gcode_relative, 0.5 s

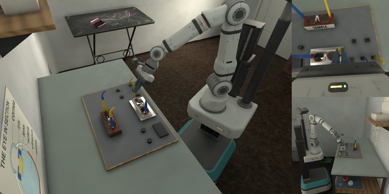R 436 -300 97, 52 -23 -82, -40 -92 0, 5. Base. Camera 987 247 741, -57 -48 -67, -65 76 0

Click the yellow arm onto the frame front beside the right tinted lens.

G91 G1 X-2.9 Y6.4 Z-7.5 A-0.3 B0.0 C0.4 S0.0
